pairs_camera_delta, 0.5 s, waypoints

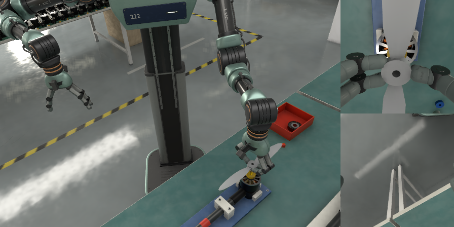R -374 -28 993, 10 76 64, 99 -10 -3, 126, tips 0 -75 146, 12 74 147, -12 74 147. L 269 174 883, 9 77 63, -60 -47 65, 23, tips 0 21 129, 12 -19 131, -12 -19 131. Base. Camera 868, -10 -77 -64

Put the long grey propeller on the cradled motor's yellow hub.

R: position x=+0 y=+0 z=+0 rotation rx=-0.1 ry=+0.0 rz=+0.0 | L: position x=+1 y=+10 z=+8 grip=-15 thumb thumb_x=+0 thumb_y=-6 thumb_z=-3 index index_x=+0 index_y=+6 index_z=-3 middle middle_x=+0 middle_y=+6 middle_z=-3 | base forward=+0 left=+0 turn_left=+0.0
